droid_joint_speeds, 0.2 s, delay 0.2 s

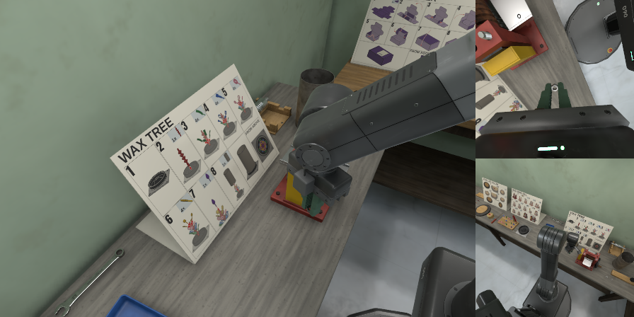R joints -8 23 110 0 46 -59, 415 -15 140, -1 0 -100, -92 39 0, 12. Torso joints 454. Camera 326 355 626, 42 -59 -69, -84 -54 -5

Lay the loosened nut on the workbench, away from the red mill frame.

[-0.41, 0.36, 0.18, 0.02, -0.56, 2.24, 0.94, 0.000]
